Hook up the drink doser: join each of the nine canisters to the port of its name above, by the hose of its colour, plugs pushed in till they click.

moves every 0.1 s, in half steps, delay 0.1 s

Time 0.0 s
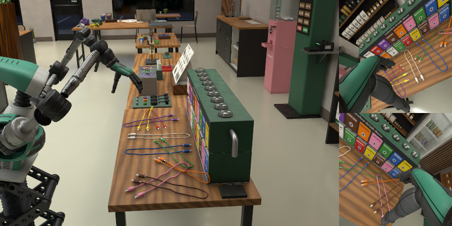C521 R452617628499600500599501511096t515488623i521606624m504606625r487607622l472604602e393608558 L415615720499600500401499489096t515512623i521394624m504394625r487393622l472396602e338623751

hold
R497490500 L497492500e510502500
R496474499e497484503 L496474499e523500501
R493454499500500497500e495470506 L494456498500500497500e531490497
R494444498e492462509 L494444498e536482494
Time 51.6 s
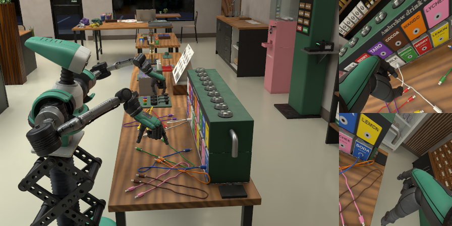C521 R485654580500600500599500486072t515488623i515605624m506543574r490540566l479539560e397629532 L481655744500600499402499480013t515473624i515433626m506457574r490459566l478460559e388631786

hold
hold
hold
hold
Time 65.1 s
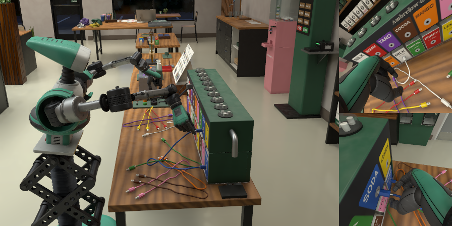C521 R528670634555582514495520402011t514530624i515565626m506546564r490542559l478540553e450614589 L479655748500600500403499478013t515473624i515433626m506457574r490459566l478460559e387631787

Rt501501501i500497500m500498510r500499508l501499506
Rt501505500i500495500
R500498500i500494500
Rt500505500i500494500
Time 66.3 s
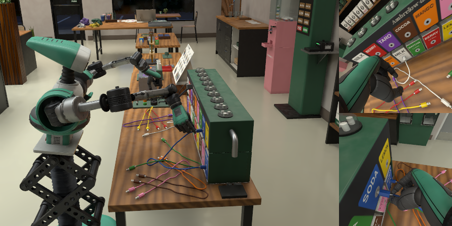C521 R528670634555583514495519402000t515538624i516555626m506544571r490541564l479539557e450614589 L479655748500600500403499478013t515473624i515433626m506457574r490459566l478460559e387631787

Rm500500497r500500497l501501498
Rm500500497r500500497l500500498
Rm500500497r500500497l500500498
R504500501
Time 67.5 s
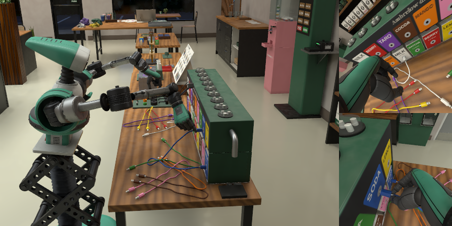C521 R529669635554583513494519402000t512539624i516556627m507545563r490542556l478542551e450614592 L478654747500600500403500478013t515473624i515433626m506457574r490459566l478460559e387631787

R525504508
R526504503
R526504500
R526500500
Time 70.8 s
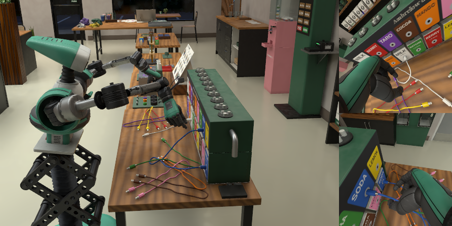C521 R517662638554583513494519402014t515526624i515567625m506544574r490540566l479540559e446608590 L478654754500600500403500478013t515473624i515433626m506457574r490459566l478460559e386631794

B501550500
B501555500
B502558499
B502559499
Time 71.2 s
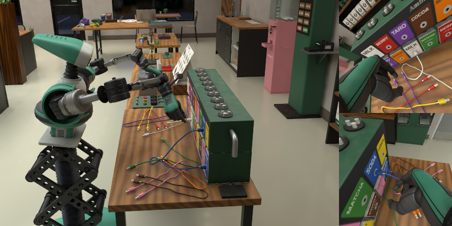C521 R517662658554583513494519402014t515526624i515567625m506544574r490540566l479540559e445608612 L478655773500600500403499478013t515473624i515433626m506457574r490459566l478460559e385631816

B501558500
B501553500
B501547500
B501539500
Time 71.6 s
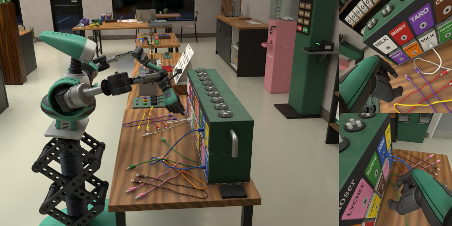C521 R516661683554583512494519402014t515526624i515567625m506544574r490540566l479540559e444608633 L477655799500600499403499478013t515473624i515433626m506457574r490459566l478460559e385631838

B500529500
B500517500
hold
hold
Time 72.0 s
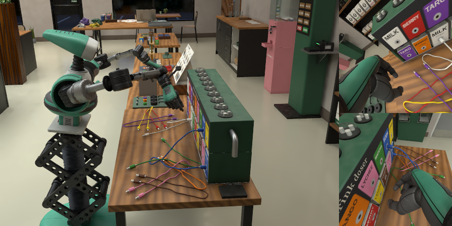C521 R515661692554583512494519402014t515526624i515567625m506544574r490540566l479540559e444608642 L477655807500600499403499478013t515473624i515433626m506457574r490459566l478460559e384631846

hold
hold
hold
R499494504497486500500
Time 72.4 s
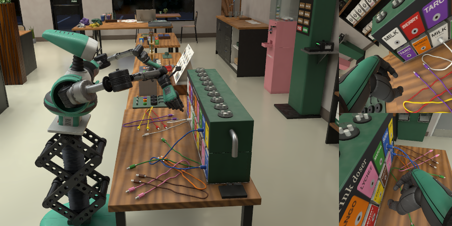C521 R516662690554583513494519402014t515526624i515567625m506544574r490540566l479540559e444608641 L477655806499600500403499478013t515473624i515433626m506457574r490459566l478460559e385631846

R496494502496470502500
R494500498494454501500
R493510499494444501500
R492520504493436499500
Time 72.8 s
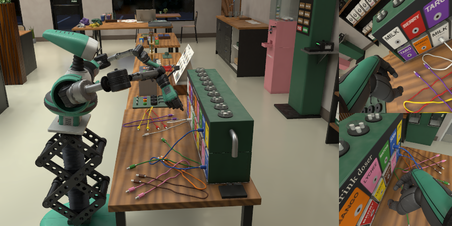C521 R515662691550584522516516403014t515526624i515567625m506544574r490540566l479540559e441608634 L477655806500600500403499478013t515473624i515433626m506457574r490459566l478460559e384631846

R491528508492434501500
R490534509492432501500
R491538508491432498500
R489540507493432496500
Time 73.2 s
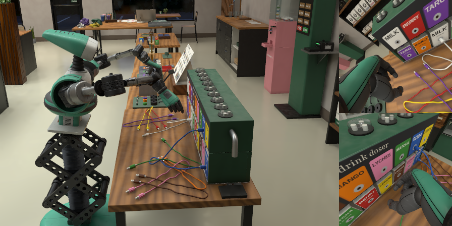C521 R512668694535586538559512420014t515526624i515567625m506544574r490540566l479540559e436612623 L477655806500600499403499478013t515473624i515433626m506457574r490459566l478460559e384631846

R488544508494432495500e473524454
R487546510494432495500e475522461
R487548513494432495500
R485550511495434496500
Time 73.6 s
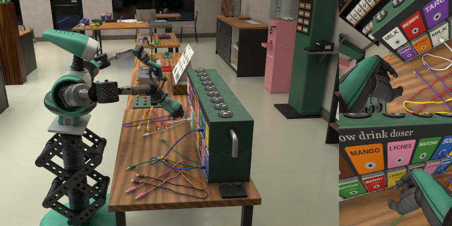C521 R509678696515587547592505461014t515527624i515567625m506544574r490540566l479540559e431617615 L477655806500600500403499478013t515473624i515433626m506457574r490459566l478460559e385631846

R485552511497434495500
R484556513498432493500
R482560516498432493500
R480560517498436493500
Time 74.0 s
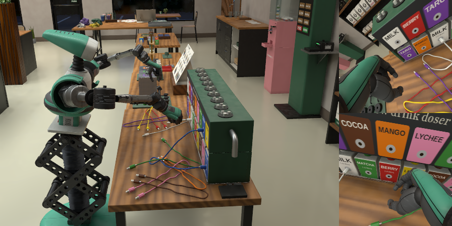C521 R505687699498588548600501501014t515527624i515567625m506544574r490540566l479540559e430622612 L477655806500600500403499478013t515473624i515433626m506457574r490459566l478460559e385631846

R480558517499442494500
R482556516499452494500e510548503
R480554515499462494500e507556501
R482540509500476497500e503540500
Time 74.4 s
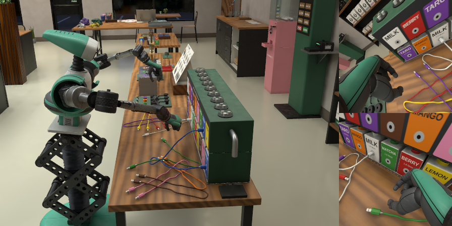C521 R501699702484588545593497537014t515527624i515567625m506544574r490540566l479540559e432630613 L477655806500600500403499478013t515473624i515433626m506457574r490459566l478460559e385631846

R492516504501488498500
hold
hold
hold
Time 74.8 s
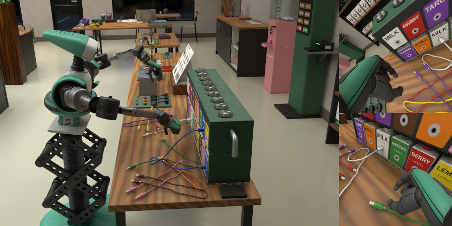C521 R499703703482588544589496545014t515527624i515567625m506544574r490540566l479540559e432632613 L477655806500600500403499478013t515473624i515433626m506457574r490459566l478460559e385631846

R481516510500498500500
R462532521500496500500
R455550523498494499500
R468552517498494499500
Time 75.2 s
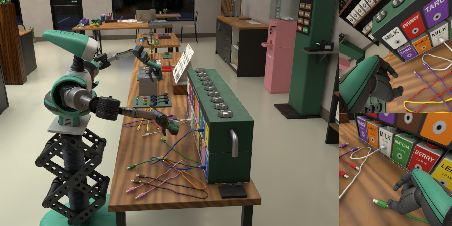C521 R494707706481588543589496546014t515527624i515567625m506544574r490540566l479540559e433632614 L477655806499600500403499478013t515473624i515433626m506457574r490459566l478460559e385631846

R481550507
R493538502
R498528499
R500520500
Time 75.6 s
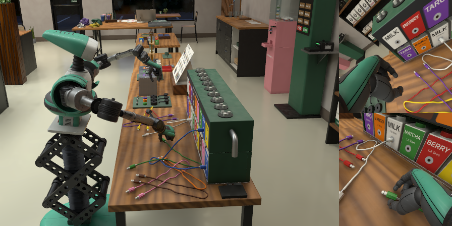C521 R491716707480588542588496548014t516526624i515567625m506544574r490540566l479540559e434635615 L477655806499600500403499478013t515473624i515433626m506457574r490459566l478460559e385631846

Rt499501500
Rt498504500i500495500
R499516502
Ri500495500
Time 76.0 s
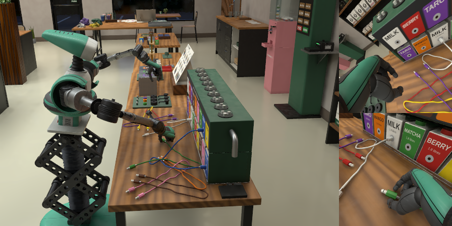C521 R491716707480589542588496548012t517527624i515565625m506544574r490540566l479540559e434636615 L476654806500600500403500478013t515473624i515433626m506457574r490459566l478460559e385631846

Rt498504500i501495500
Rt498504500i501495500
R500516503500500500500t498504500i501495500
Rt497501500
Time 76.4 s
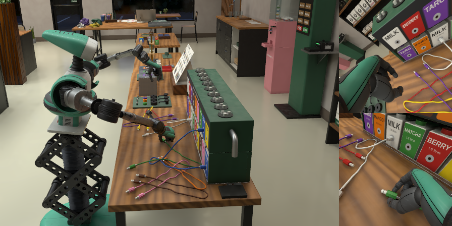C521 R491716707480588542588497548007t518530624i516559626m506544574r490540566l479540559e434636615 L476654806500600500403500478013t515473624i515433626m506457574r490459566l478460559e385631846

Rt498510497i501489496m500500499r500500499
Rt499521492i503479490m500500497r500500497l500500497
Rt501530487i506472485
Rt500529488m500500497r500500497
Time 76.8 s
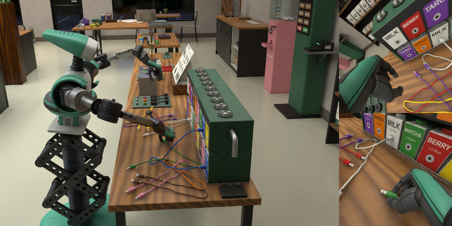C521 R491716707480588542588497548005t518530624i516556625m506544573r490540565l479540558e434636615 L476654806500600500403500478013t515473624i515433626m506457574r490459566l478460559e385631846

Ri505474487m500500497r500500497l501501498
Rm500500497l501501498
Rm500500497r500500497l501501498
Rt500528489m500500497r500500497l500500498
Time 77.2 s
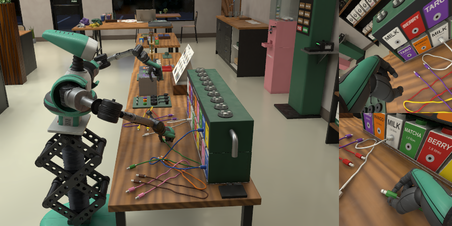C521 R491716707480588542588497548004t519532623i517557625m506544569r490540561l479541555e434636616 L476654806500600500403500478013t515473624i515433626m506457574r490459566l478460559e385631846

hold
Rm500500497r500501497l500500498
hold
Rm500500497l500501498
R499510502500502500500
R499492502499508502500m500501498r500501499
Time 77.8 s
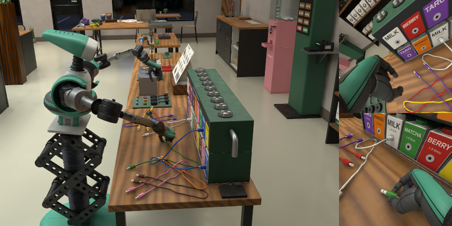C521 R491716707480588542588497548004t519532623i517557625m506544564r490541557l478541551e434636616 L476654806500600500403500478013t515473624i515433626m506457574r490459566l478460559e385631846

R498474506498516506500e494488492
R501458514498532509500t500525490i504476488m500501499r500501499e489506488
R503454515495546512500t499518494i502483493m500500498r500501499l500501499e491518492
R507456519496558515500t499514496i501487495m500500499
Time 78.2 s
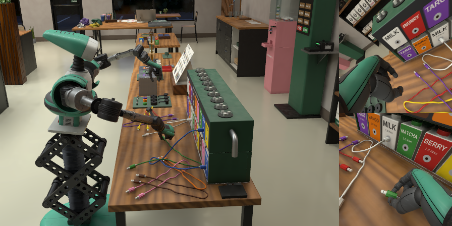C521 R491711709482588544594502534005t517532623i516557625m506545563r490542556l478542551e433636614 L477655806499600500403499478013t515473624i515433626m506457574r490459566l478460559e385631846

R509460523497562516500t500517495i503484494r499501499
R510470529502564517500t502521493i504481492
R511478530503564518500t503524491i504478490
R513488531504564517500t504526490i504475488
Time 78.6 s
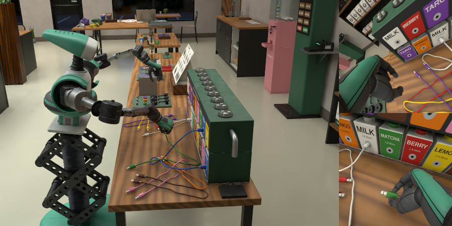C521 R493704714493587549598515487004t515532624i521558626m506545562r490543555l478542550e436638619 L477655806499600500403499478013t515473624i515433626m506457574r490459566l478460559e384631846

R516494531506562518500t505528488i501471485e536504556
R517498532509562518500t507528488i503472485
R519498531510562516500i506472486
R519502531511562515500t506525490i504475488
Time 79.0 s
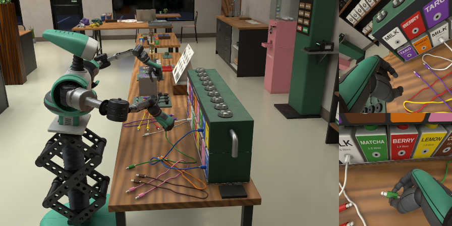C521 R497703720503585553584526453004t515533624i517558625m506545562r490543555l478542550e443640630 L477655806500600500403499478013t515473624i515433626m506457574r490459566l478460559e384631846

R521502531511562515500t505520493i503480491
R524502530513562513500t505513496i502486495
R527500530515564510500t504512496i501488495
R528500529516564508500
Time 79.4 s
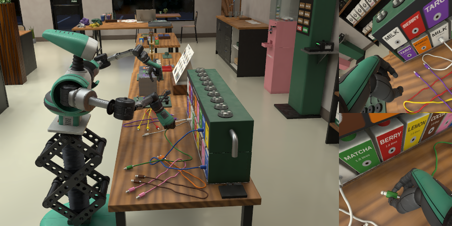C521 R502703726519581555554538425005t517532624i516558625m506545562r490543555l478542550e448643643 L477655806500600500403499478013t515473624i515433626m506457574r490459566l478460559e384631846

R530500527518562507500
R536502522517560504500
R542506519517558504500
R551512511512542502500
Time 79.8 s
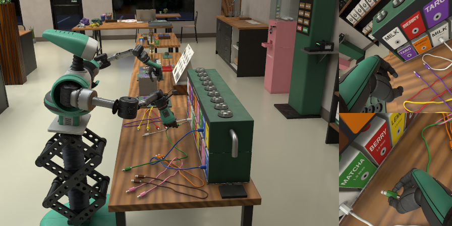C521 R510704731539576552517549415005t517532623i516559625m506545562r490543555l478542550e450646656 L477655806500600500403499478013t515473624i515433626m506457574r490459566l478460559e384631846

R554522503506520499500
R543520499i502485495
Rt503516495i503482493
hold
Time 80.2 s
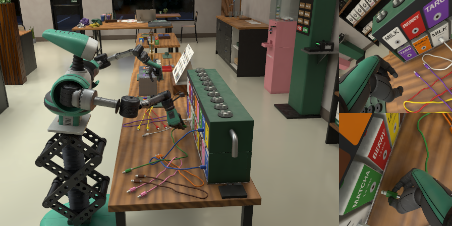C521 R519707732546574549504553415005t517532623i516559625m506545562r490543555l478542550e450648662 L477655806499600500403499478013t515473624i515433626m506457574r490459566l478460559e384631846

Rt503511497i502487495
hold
hold
R501498498
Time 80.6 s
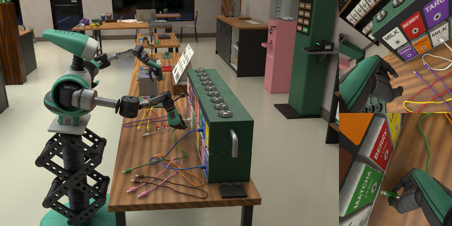C521 R519707732546574549505553415005t518532624i516558625m506545562r490543555l478542550e450648662 L477655806500600500403499478013t515473624i515433626m506457574r490459566l478460559e384631846

R508494496
R515490494
R519490495
R518492497
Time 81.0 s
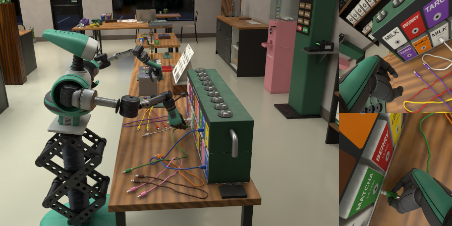C521 R521706731546574549505553415005t518532624i516558625m506545562r490543555l478542550e450647662 L477655806500600500403499478013t515473624i515433626m506457574r490459566l478460559e384631846

R517496498
R513498500
R510498500
R509498502
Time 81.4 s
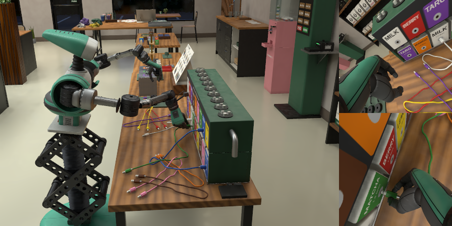C521 R525705731546574549505553415005t518532624i516558625m506545562r490543555l478542550e450647664 L477655806500600500403499478013t515473624i515433626m506457574r490459566l478460559e384631846

hold
R503500500
Rt503514496i502486495
Rt503512496i502488496
